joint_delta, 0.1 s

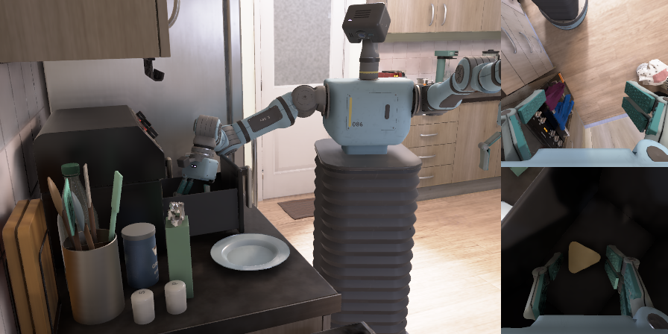R joints 24 63 92 -128 96 28, 418 -534 67, 32 -19 -93, -50 -87 0, 72. L joints 105 0 2 0 -107 0, 553 212 221, 0 0 -100, 0 100 0, 120. Torso joints 348. Camera 1483 -312 500, -96 -6 -28, -5 100 -2

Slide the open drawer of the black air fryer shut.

R545512520515554512492 L500500499500501500500
